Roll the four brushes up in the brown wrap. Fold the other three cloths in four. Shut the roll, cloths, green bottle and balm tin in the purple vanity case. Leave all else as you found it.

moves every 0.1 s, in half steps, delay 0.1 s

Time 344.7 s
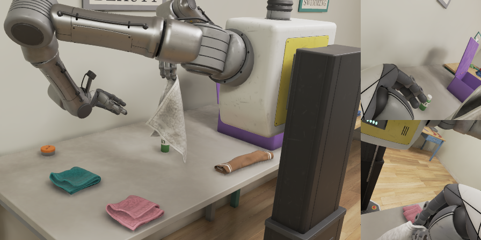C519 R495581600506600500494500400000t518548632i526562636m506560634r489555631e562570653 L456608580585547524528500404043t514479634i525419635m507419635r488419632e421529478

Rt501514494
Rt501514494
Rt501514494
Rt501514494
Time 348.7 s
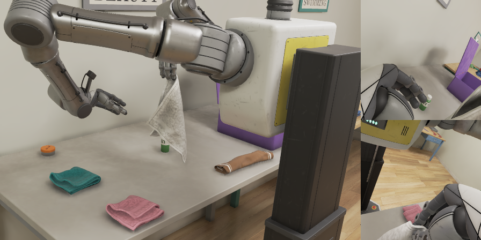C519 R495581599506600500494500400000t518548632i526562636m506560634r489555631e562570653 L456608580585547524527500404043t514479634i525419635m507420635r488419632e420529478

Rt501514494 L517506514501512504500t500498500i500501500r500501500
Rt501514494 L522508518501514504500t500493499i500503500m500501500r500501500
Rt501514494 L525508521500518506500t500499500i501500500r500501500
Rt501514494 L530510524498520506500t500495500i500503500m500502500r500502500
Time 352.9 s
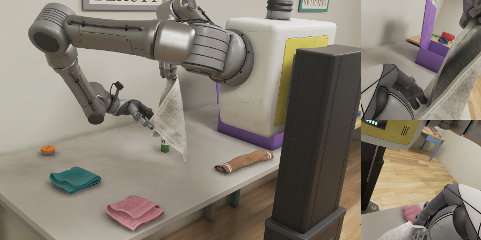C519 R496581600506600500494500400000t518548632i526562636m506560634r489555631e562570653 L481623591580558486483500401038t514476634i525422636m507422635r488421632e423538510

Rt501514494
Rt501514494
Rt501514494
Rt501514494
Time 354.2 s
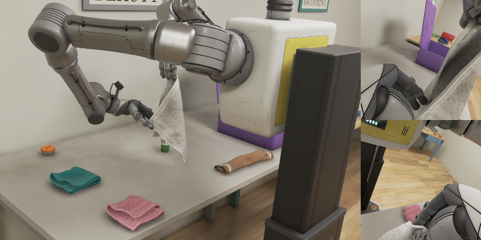C519 R496581600506600500494500400000t518548632i526562636m506560634r489555631e562570653 L481623591580558486483500401034t515474634i525425635m507424635r489424631e423538510

Rt501514494 L504500499i500499500r500503500
Rt501514494 Lt500493499i500502499m500503499r500504500
Rt501514494 Lt500500501i500501500m500501500r500501500
Rt501514494 Lt500499500r500501500
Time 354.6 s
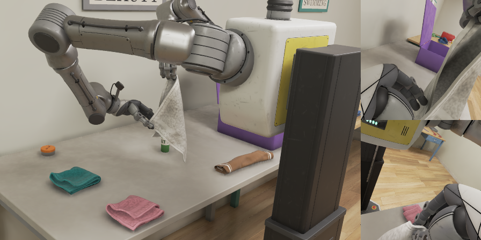C519 R496581600506600500494500400000t518548632i526562636m506560634r489555631e562570653 L482623591580558486483500401028t515470634i525426635m506425635r489428631e423538511

Rt501514494 Lt500492499i500504500m500502500r500502500
Rt501514494 Lt500498500i500501500m500502500r500501500
Rt501514494 L503498497t500499500m500501500r500502500
Rt501514494 Lt500494499i500504500m500502500r500503500
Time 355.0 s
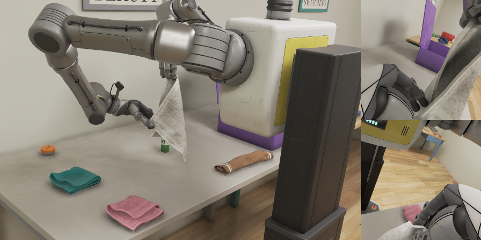C519 R496581600506600500494500400000t518548632i526562636m506560634r489555631e562570653 L482623591580558486483500401025t515468634i525428635m506427635r489429631e422538510

Rt501514494 Lt500502500i500501500r500499500
Rt501514494 L504498499t500497500i500501500m500501500r500501500
Rt501514494 Lt500491497i499505498m500503499r500503500
Rt501514494 L504500499t502481494i499510497m500505498
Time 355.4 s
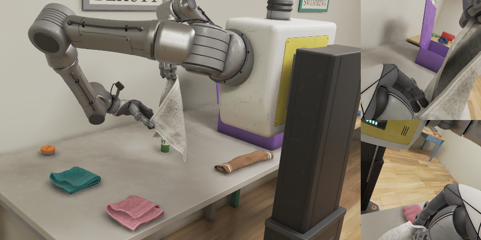C519 R496581600506600500494500400000t518548632i526562636m506560634r489555631e562570653 L482623591580558486483500401018t516464633i524431635m506429635r489431632e422538510

Rt501514494 Lt499504501i500499501m500500501r500499500
Rt501514494 Lt498509503m500498501r500498500
Rt501514494 Lt498503502i500498501m500500501r500502500
Rt501514494 Lt499503501i501500500m500501500r500501500
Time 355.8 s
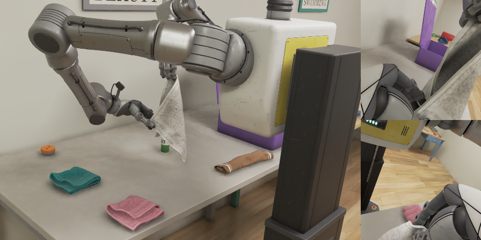C519 R496581600506600500494500400000t518548632i526562636m506560634r489555631e562570653 L482623591580558486483500401015t516463633i524432635m506430635r489432632e423538510

Rt501514494 Lt500501500m500499500r500502500
Rt501514494 Lt500498500i500502500m500501500r500503500
Rt501514494 Lt500501500i500500501r500501500
Rt501514494 Lt500500501i500502500m500504500
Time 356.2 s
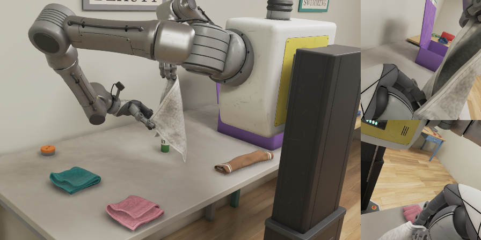C519 R496581600506600500494500400000t518548632i526562636m506560634r489555631e562570653 L482623591580558486483500401014t516463634i525433635m506431635r489435632e422538510

Rt501514494 Lt500501500i500501500m500499500r500501500
Rt501514494 Lt501491498i499505499m500501500r500503500
Rt501514494 Lt500500501i500501500r500500499
Rt501514494 Lt500500501i500502500m500504500r500501500
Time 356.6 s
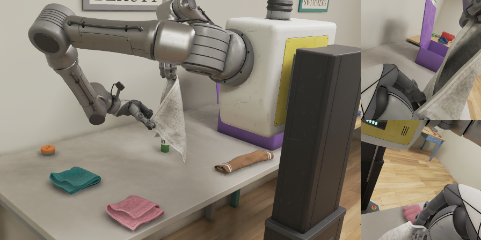C519 R496581600506600500494500400000t518548632i526562636m506560634r489555631e562570653 L482623591580558486483500401009t517459633i524436635m506432635r489436631e422538510

Rt501514494 Lm500504500
Rt501514494 Lt500496499i500502500m500501500r500503500
Rt501514494 Lt501488496i499506498m500502499r500504500
Rt501514494 Lt500499500i500502500m500502500r500501500
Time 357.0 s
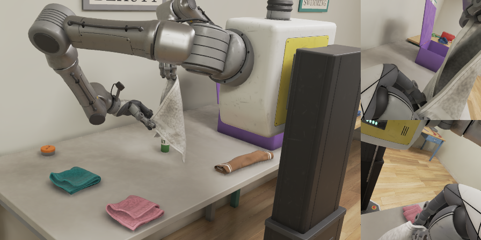C519 R496581600506600500494500400000t518548632i526562636m506560634r489555631e562570653 L482623591580558486483500401005t517458633i524438635m506435635r489438631e422538510

Rt501514494 Lt500499500m500501500r500502500
Rt501514494 Lt500493498i500504499m500502500r500502500
Rt501514494 Lt502483493i499509496m500504498r500503500
Rt501514494 Lt501484493i498509496m500505498
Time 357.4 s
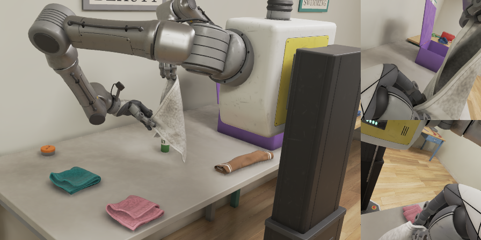C519 R496581600506600500494500400000t518548632i526562636m506560634r489555631e562570653 L482623591580558486483500401000t518455633i525440635m506438634r489441631e422538510

Rt501514494 Lt501484494i498509497
Rt501514494 Lt501485494i498510497
Rt501514494 Lt501485494
Rt501514494 Lt501485494m500503499r500501500
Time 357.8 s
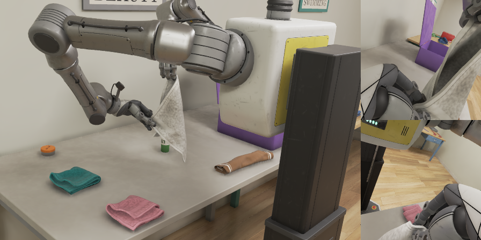C519 R496581600506600500494500400000t518548632i526562636m506560634r489555631e562570653 L482623591580558486483500401000t518454633i524439635m507439634r489442631e422538510

Rt501514494 Lt501484494i499511496
Rt501514494 Lt501484494
Rt501514494 Lt501484494m499504499r500501500
Rt501514494 Lt501484493
Rt501514494 Lt501484493r500501500
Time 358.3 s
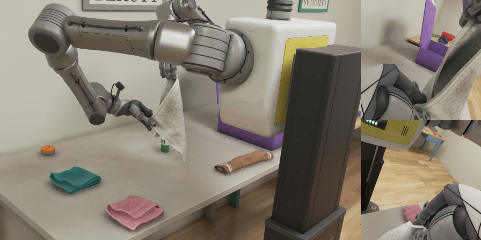C519 R496581600506600500494500400000t518548632i526562636m506560634r489555631e562570653 L482623591580558486483500401000t518453633i526439635m506440634r489443631e422538510

Rt501514494 Lt501484493i498512495
Rt501514494 Lt501484493
Rt501514494 Lt501484493
Rt501514494 Lt501484493i497512496
R503498499500502500500t501514494 Lt501484493
R504498499500506500500t501514494 L501498496499498502500t501484493
R504500501502510501500t501514494 L498496493499496504500t501484493m500504498r500501500
R504500501502516501500t501514494 L495494490501494504500t501483493
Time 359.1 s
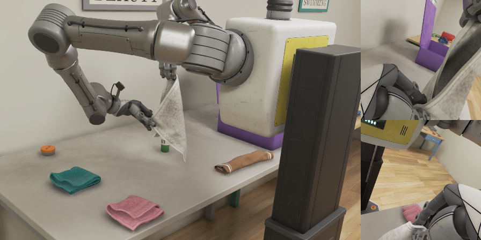C519 R496581600506600499491500400000t518548632i526562636m506560634r489555631e563570654 L482623591580559487484500401000t518453633i525440635m506440634r489443631e422537509

R504502501501520498500t501514494 L493494489500492506500t501483493
R504502501501522498500t501514494 L493494489500490506500t501483493
R503502503502524501500t501514494 L491492489499490508500t501483493
R503502503502526501500t501514494 L492492487499490508500t501483493
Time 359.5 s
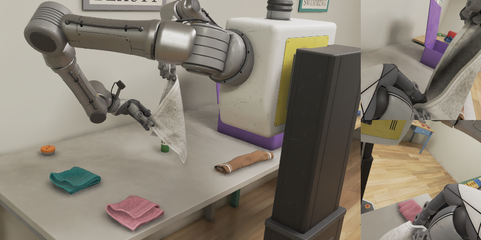C519 R496582600507600500477501403000t518548632i526562636m506560634r489555631e567570655 L480623589578562492490499400000t518453633i525440635m506440634r489444631e421536503

R505502504502528501500t501514494 L490492486499488510500t501483493
R506504502501530498500t501514494 L490492486499488510500t501483493
R504504501501532498500t501514494 L490492486499488510500t501483493
R503504503503532499500t501514494 L492490487497488510500t501483493
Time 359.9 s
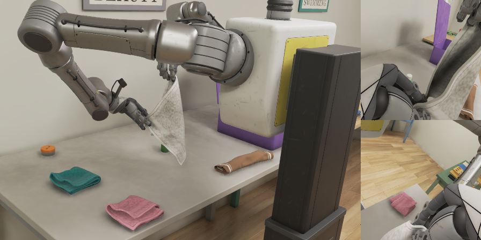C519 R496583601508600499454503411000t518548632i526562636m506560634r489555631e572571656 L477621586573568498500498400000t518453633i525439635m506440634r489444631e420535495

R503504503502532501500t501514494 L492490485497488510500t501483493i498513495
R505506504502530501500t501514494 L492492487497488510500t501483493
R505506504503530499500t501514494 L492492487497488510500t501483493
R505504504501530498500t501514494 L494490487497490510500t501483493
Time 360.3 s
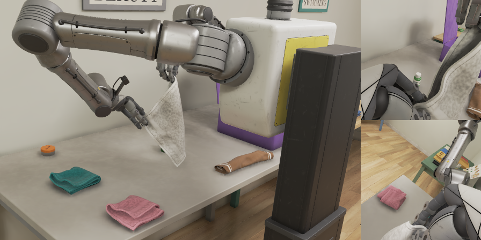C519 R497584602508600499435505424000t518548632i526562636m506560634r489555631e577572657 L474620584568573503509496401000t518453633i526440635m506440634r489444631e420534488

R505504504501530498500t501514494 L494490487497490510500t501483493m500505498
R505506504503528499500t501514494m500495498 L495490490497490510500t501483493
R503506503503528499500t501514494 L495490490495490509500t501483493
R503506503503528499500t501514494 L495490488495490509500t501483493
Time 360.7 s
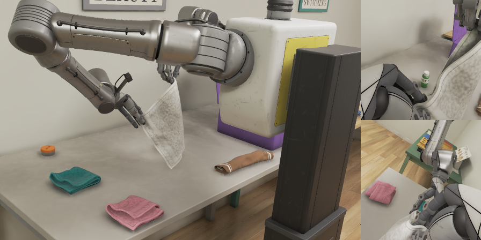C519 R497586603509600498420506440000t518548632i526562636m506560634r489555631e580573658 L472618582563577506517494402000t518453633i526440636m506440634r489444631e420533483

R504508506501528498500t501515494 L495488488495488509500t501483493
R505508504501528498500t501515494 L495488488495488509500t501483493r500501500
R505508504501530496500t501515494 L495488488494488511500t501483493
R505510504501530496500t501515494 L497488489494490511500t501483493
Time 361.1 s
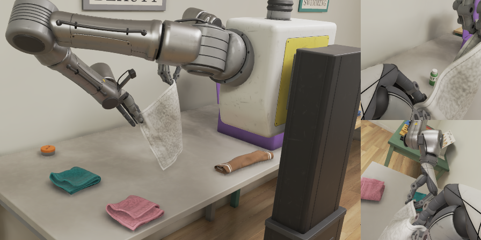C519 R498587604510599497411508456000t518548632i526562636m506561635r489555631e582574658 L470617580558581508525492403000t518453633i526440636m506440635r489445631e420532478

R504512506501530496500t501515494 L497488489493490508500t501483493
R504510506501528496500t501515494 L497488491493488508500t501483493
R503510503501528496500t501515494 L499488491492488510500t501483493
R505512504501528496500t501515494 L501486492492490510500t501483493
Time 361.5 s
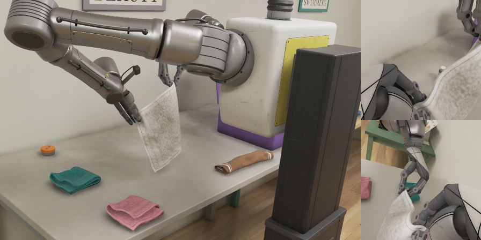C519 R498590605513599495404511476000t518548633i526562636m506561635r489555631e583575658 L469615578551585509534489406000t518453633i526439636m506440635r489445631e421529476

R505510504501530496500t501515494 L500488494491490510500t501483493
R505510504501528496500t501515494 L502488494491490510500t501483493
R505512504501528496500t501515494e492518491 L504490495491490510500t501483493
R507512504501528496500t501515493e496518492 L506490496491492508500t501483493
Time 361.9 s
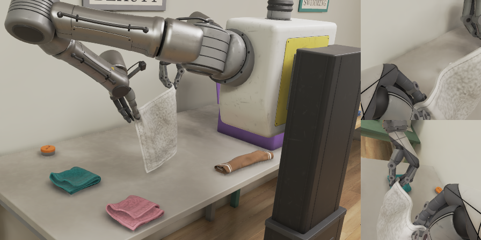C519 R499592606514599492401514497000t518548633i526562636m506561635r489555631e582578657 L468612577545589507542486410000t518453633i526439636m506440635r489445631e421526478

R506512502501528498500t501515493 L505490497491492508500t501483493
R506514502501530498500t501515493 L505488497489490509500t501483493
R508516502499530496500t501515494m500494498 L505488497488490511500t501483493
R510516503499532496500t501515494 L507490498488490511500t501483493
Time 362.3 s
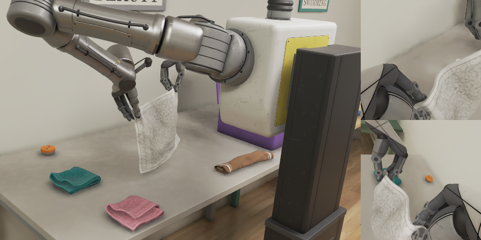C519 R499596607514598489403516519000t518548633i526562636m506561635r489555631e582580655 L468611576539592503549483414000t518452633i526439636m506440635r489445631e421521483

R510516501499532496500t501515494 L507490498489490509500t501483493
R510516501499532496500t501515493e497496501 L505488497489490509500t501483493
R510516501499532497500t501515493e503478509 L505488497488490511500t501483493
R510516503499530497500t501515493e505472512 L507490498486490510500t501483493
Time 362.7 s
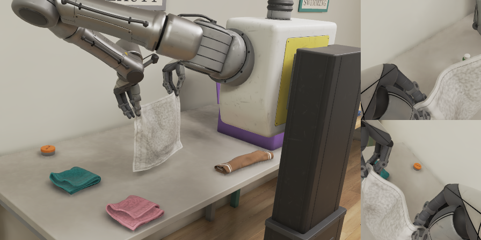C519 R501600607514598484412520543000t518548633i526562636m507561635r489555631e582580656 L469608575531595498557479421000t518452633i526439636m506440635r489445631e422516489

R510516503499530497500t501515493e504468514 L507490498487490508500t501483493
R510516501497528495500t501515493e498470512 L507492498489490507500t501483493e515460543
R509514499497526495500t501515493e499474510 L505492497491492508500t501483493e522446547
R507512498499522497500t501515493e496484505 L505492497491494508500t501483493e526442549
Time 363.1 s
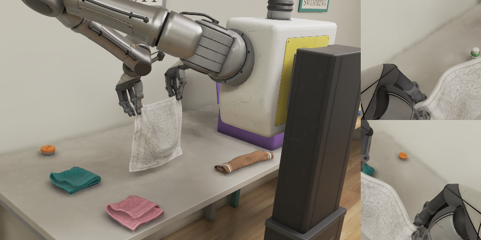C519 R503603608513597480422523558000t518548632i526561636m507561635r489555631e582574658 L470607575527596493563476426000t518452633i526439636m506440635r489445631e426508498

R508510501500518500500t501515493e499484504 L505492497492494506500t501483493e526450544
R508508501499516497500t501515494e500482506 L505494497494494506500t501483493e520464534
R506506500499512497500t501515494e500482506 L503494499494496504500t501483492
Rt501515494 Lt501483492
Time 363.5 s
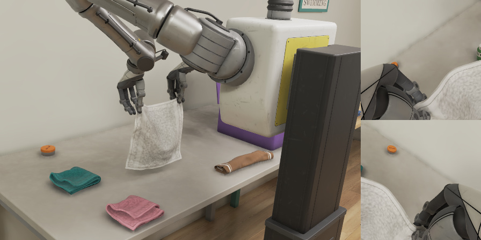C519 R504606608512597477431525568000t518548632i526561636m507561635r489555631e582570659 L470606574523597489567476430000t518452633i526439636m506440635r489445631e430500504

R501500498500502500500t501515493 Lt501483493
Rt501515493 Lt501483493
Rt501515493 Lt501483493
Rt501515494 Lt501483493
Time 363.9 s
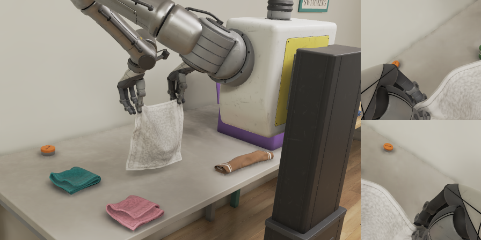C519 R504606608512597477432525569000t518548632i526561636m507561635r489555631e582570659 L470606574523597488568475431000t518452633i526439636m506440635r489445631e430500505

Rt501515494 Lt501483493
R501498496t501515494 Lt501483493
Rt501515494 Lt501483493
Rt501515494 Lt501483493
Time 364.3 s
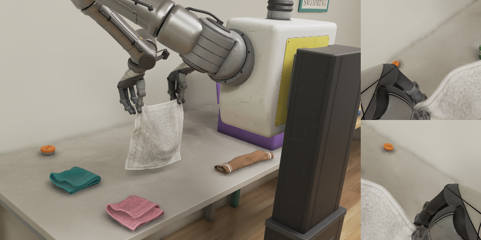C519 R504606608512597477432525569000t518548632i526561636m507561635r489555631e581570659 L470606574523597488568475431000t518452633i526439636m506440635r489445631e430500505

Rt501515494 Lt501483493
Rt501515493 Lt501483493
Rt501515493 Lt501483493
Rt501515494i497485495 Lt501483493
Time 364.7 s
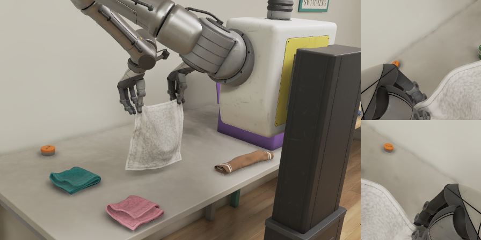C519 R504606608512597477432525569000t518548632i526561636m507561635r489555631e581570659 L470606574523597488568475431000t518452633i526439636m506440635r489445631e430500505

Rt501515494 Lt501483493
Rt501515493 Lt501483493
Rt501516493m500493497r500499500 Lt501483492
R506502494499500497500t501517493 L507500492499500497500t501483492e516476516
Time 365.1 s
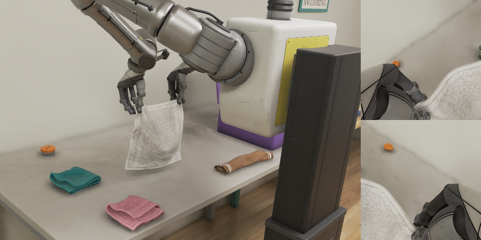C519 R504606608512597477432525569000t518547633i526561636m507560635r489555631e581570659 L470606574523597488568475431000t518452633i526439636m506440635r489445631e430500505

R517506487496500494500t501517493 L514506483496500494500t501483493e539440536
R525512483492500493500t501517493 L518510476492498493500t501483493e548432545
R529516482490500491500t501517493 L519516473490498492500t501483493e540454540
R521522486490500491500t501517493 L516522478490500491500t501483493e516488528
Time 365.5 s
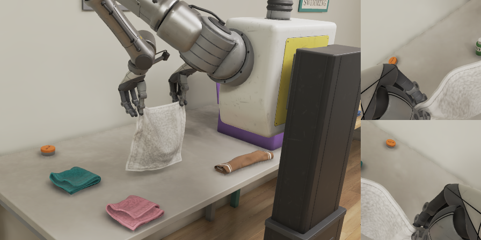C519 R507608605516595473433530568000t518547633i526561636m507560636r489554631e583572659 L473608571527595484567470432000t518453633i526439636m506440635r489445631e438489511

R509528490t501517493 L508528488t501483493e489524513
R496536501t501517493 L496536501t501483493e471552505
R486542510t501517493i496485494 L486542510t501483493e467566504
R482542517500500500500t501517493 L482542517500500500500t501483492e468566502
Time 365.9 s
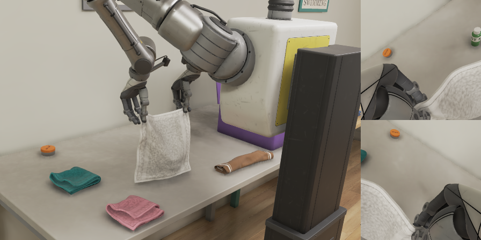C519 R508615604519593470434535567000t518547633i526561636m507560636r489554631e584576658 L473615569530593481566465433000t518453633i526439636m506440635r489445631e434497513

R483540520t501517493i497485494 L481540519t501483492e471564499
R481534521500500500500t501517493 L479536520500500500500t501483493e475558498
R478532522t501517493 L478532522t501483493e479554500
R476530524t501517493 L476530524500500500500t501483493e486546504
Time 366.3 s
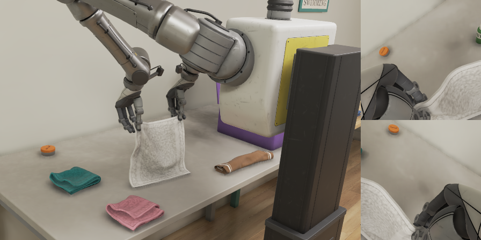C519 R504623609520593469434536566000t518547633i526561636m507560636r489554631e585579656 L469623574531593480565464433000t518453633i526440636m506440635r489445631e429509513

R475530525498500499500t501517493 L473532525t501483493e489542507
R474530527t501517493 L472530527500500500500t501483493e488544505
R474530527t501517493 L475530525t501483493e492540510
R475532525t501517493r500499500 L475530525501500498500t501483493e497532516
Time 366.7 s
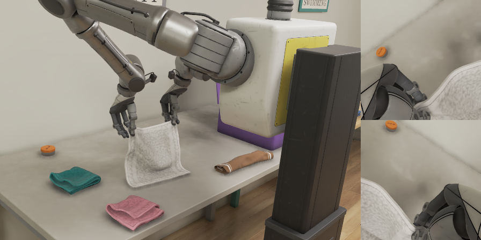C519 R498630615521593468435537566000t518548633i526561636m507560636r489554631e584581655 L463630580531593479565463434000t518453633i526439636m506440635r489445631e427518515

R476532524500500500500t501517493 L475530525t501483492e500528519
R475530525t501517493 L475530525498498499500t501483492
R475532525498502499500t501517493 L473534525t501483493
R475532525t501517493 L475532525500500500500t501483493
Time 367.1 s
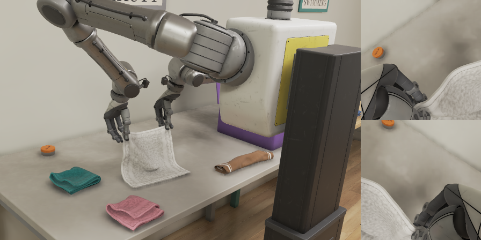C519 R493637620521592468435538566000t518548633i526561636m507560636r489553631e582583654 L457637585532592478565462435000t518453633i526440636m506440634r489445631e427523519

R475530525t501517493 L476530524t502483493
R476528524t501517493 L477528524500500500500t502483493
R478528522t501517493 L476528524t502483493
R477528524500500500500t501517493 L478528522t501483493
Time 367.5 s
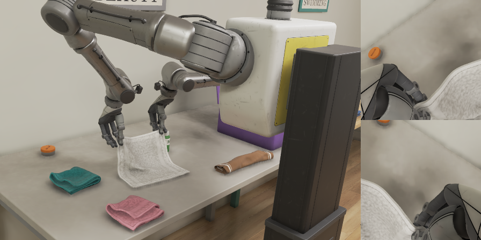C519 R487644626522592467435539566000t518548633i526561636m507560636r489553631e579585652 L452644591533592478565461435000t518453633i526440636m506440635r489445631e428528524

R477530524t501517493 L476528522t501483493
R476528522t501517493 L476528524t501483492e510524528
R478526522t501517493 L478528522t501483492e512520529
R481522519t501517493 L481522519t501483493
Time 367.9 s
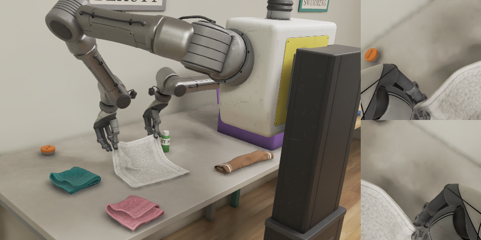C519 R482650631522591466436540565000t518548633i526561636m507560636r489553631e575587650 L446650596533592478565461435000t518453633i526440636m506440635r489445631e430532528

R487518515t501517493 L485518514t502483493
R491508510t501517493 L491510510t502483493
Rt501517493 Lt502483493
Rt501517493 Lt502483493
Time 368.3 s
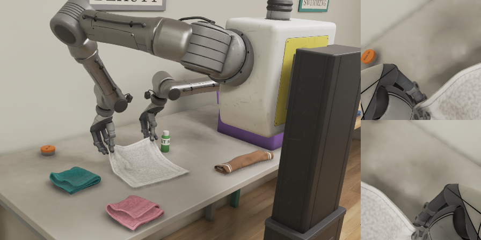C519 R479654634522592466436540565000t518548633i526561636m507560636r489553631e573588650 L444654600533592478565461435000t518453633i526440636m506440634r489445631e430535530

Rt501517493 Lt502483493
Rt501517493 Lt502483493
Rt501517493 Lt502483493
Rt501517493 Lt502483493
Rt501517493 L499498496t502483492
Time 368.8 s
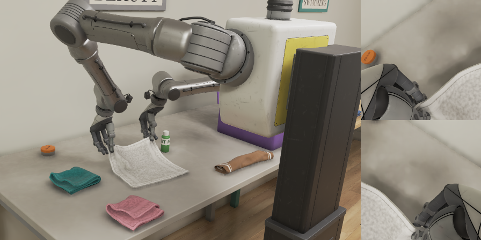C519 R479654634522592467436539566000t518548633i526561636m507560636r489553631e573588650 L444654600533592478565461434000t518453633i526440636m506440635r489445631e430535530

Rt501517493 Lt502483492
Rt501517493 Lt502483493
Rt501517493 Lt502483493
Rt501517493 Lt502483493
Rt501517493 Lt502483493
R503498497502500501500t501517493 L503498497t502483493
R507492492505500504500t501517493 L509492492503500503500t502483493
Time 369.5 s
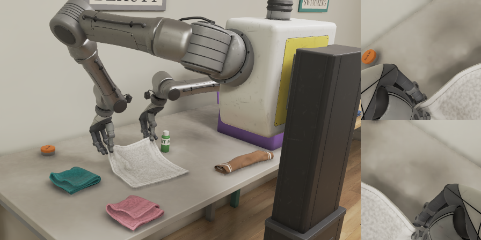C519 R479654634522592467436539566000t518548633i526561636m507560636r489553631e573588650 L443654599533592478565461434000t518453633i526440636m506440634r489445631e430535530

R513486485508500509500t501517493 L516486484508500507500t502483493
R522482478511500512500t501517493e525502506 L523482476511500510500t502483493
R528482471513500513500t501517493 L526482471513500513500t502483493
R531486470513500513500t501517493 L531486470515500513500t501483493
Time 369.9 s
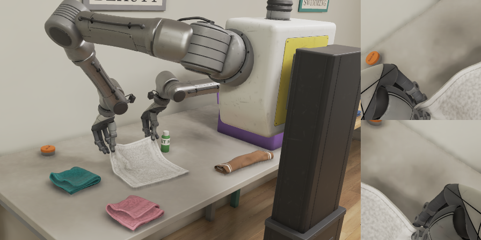C519 R482651631516595473433530568000t518548633i526561636m507560636r489553631e579589651 L446651596527595484567469432000t518453633i526440636m506440635r489445631e426536522

R533492469513500513500t501517493 L533492469515500513500t501483493
R534496467513500513500t501517493 L534496467515500513500t501483493e489528469
R537496464515500513500t501517493 L537498464515500513500t501483493
R538498462514498515500t501517493 L540498462513500513500t501483493
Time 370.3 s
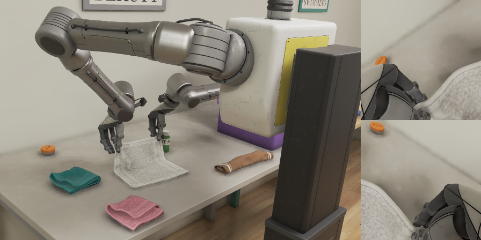C519 R489650624505599484431515571000t518548633i526561636m507560636r489553631e587593650 L453650589516599495569486430000t518453633i526440636m506440635r489445631e424542514

R538500462512498514500t501517493 L538498462512500514500t501483493
R537502464513500513500t501517493e527524488 L535502463512500514500t501483493
R535504465513500513500t501517493e523522487 L535506465513500513500t501483493
R532508466513500513500t501517493 L534508467513500511500t501483493
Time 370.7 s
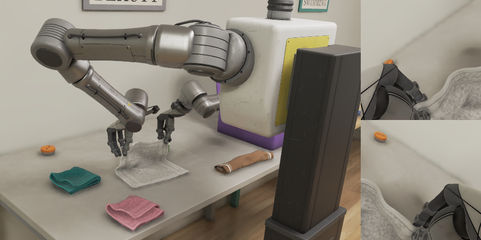C519 R495650618496600493430502571000t518548633i526561636m507560636r489553631e594599647 L459650583507600504570498429000t518453633i526440636m506440635r489445631e423550510

R531510470511500510500t501517492 L531510468511500510500t501483493e504540495
R527510475510500509500t501517492 L528512473510500509500t501483493
R519508481506500506500t501517493 L521510482506500508500t501483493
R510504489503500503500t501517493 L512506489503500505500t501483493
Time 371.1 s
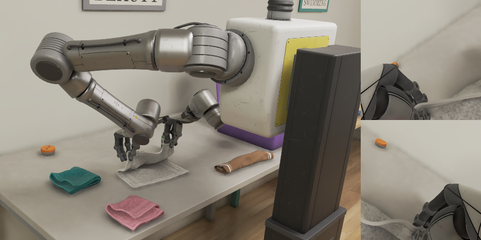C519 R500652613488599501430491571000t518548633i526561636m507560636r489553631e598604643 L465652577500599512570509429000t518452633i526439636m506440635r489445631e423558508

R504500495t501517493 Lt501483493
R503500499t501517493 Lt501483493
Rt501517493 Lt501483493
Rt501517493 Lt501483493
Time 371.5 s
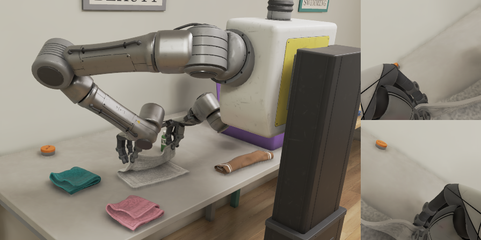C519 R501652612487599502430490571000t518548633i526561636m507560636r489553631e599605643 L466652577498599513570510429000t518452633i526439636m506440635r489445631e424559509

Rt501517493 Lt501483493
Rt501517493 Lt501483493
Rt501517493 Lt501483493
Rt501517492 Lt501483493
R504500495503500503500t501517492 L504500495503502503500t501483493
R508504490506502506500t501517493 L507504492506502506500t501483493e501526484
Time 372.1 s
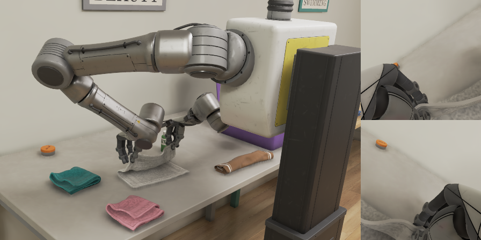C519 R501653611486599503430488571000t518548633i526561636m507560636r489553631e599605643 L466653576497599514569512429000t518452633i526439636m506440635r489445631e424559508

R514508483510504509500t501517493 L508508488510502509500t501483493e504542476
R515508480513504513500t501517493 L506510487513504513500t501483493e506548475
R518512478515504513500t501517493 L509512486515504513500t501483493e507548477
R517514480517504514500t501517493 L511512485517504514500t501483493e511552474
